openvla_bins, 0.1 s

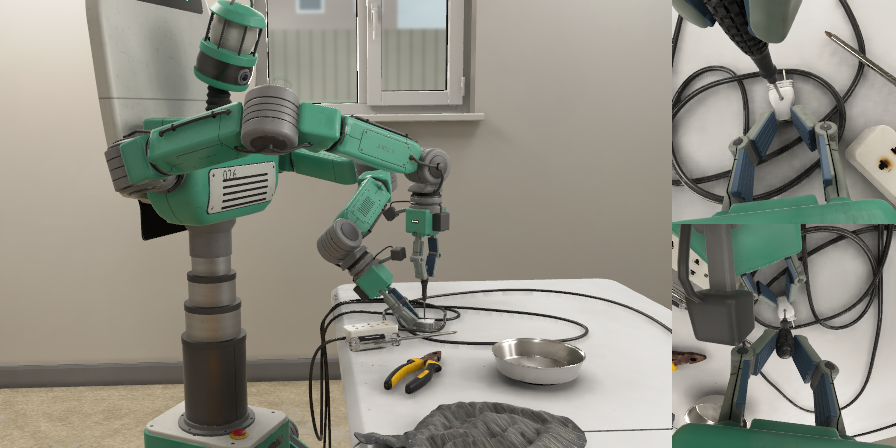R 182 99 1431, 1 99 14, 68 -11 72, 16. L 156 194 1454, 69 73 -5, -22 15 -96, 17. Base. Camera 1168, -1 -99 -15

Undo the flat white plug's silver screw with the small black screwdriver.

128 128 128 128 86 122 17 128 128 128 128 128 128 22 128 128 128
